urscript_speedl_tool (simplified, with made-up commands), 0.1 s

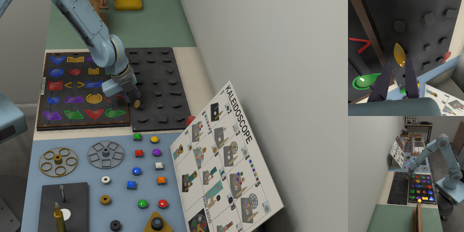R -56 815 977, 43 90 10, 87 -45 22, 26. Base. Camera 1672, 6 68 73, 100 -8 0

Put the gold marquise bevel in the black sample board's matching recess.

speedl(in_tool([0.000, -0.002, 0.053, 0.00, 0.00, 0.00]), a=5)
rq_move(162)
set_base([0.000, 0.000, 0.00])
